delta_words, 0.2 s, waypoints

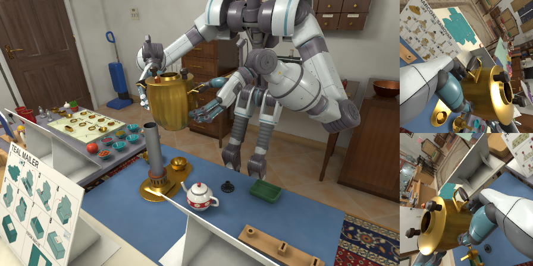R -143 295 834, 68 30 -67, -70 52 -48, 85, tips 20 12 153, 28 119 153, 4 117 154. L -25 294 758, -91 30 29, 9 -52 85, 83, tips 18 -12 153, 28 -117 153, 5 -114 153. Base. Camera 662, -2 49 87, 100 4 0

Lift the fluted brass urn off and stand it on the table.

R right 110 down 30 near 50 tipnear 1 ccw 2 tipright 1 close 16t501501500i502485502m502492500 L right 90 down 30 near 30 tipaway 1 cw 2 tipleft 2 close 15t503499500i501513501m502509500 B500500500
